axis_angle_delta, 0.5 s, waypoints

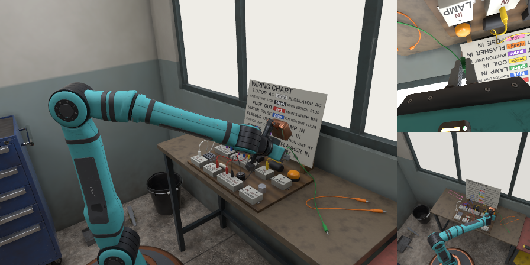R 411 -567 140, 68 -45 -58, 55 84 0, 10. Base. Camera -547 -692 658, 83 40 -39, 40 -91 -10

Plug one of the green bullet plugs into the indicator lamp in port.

position: 0.7 0.5 -4.8; rotation: 0.75 0.02 0.66 0.2; gripper: 0.0
base: 0.0 0.0 0.0
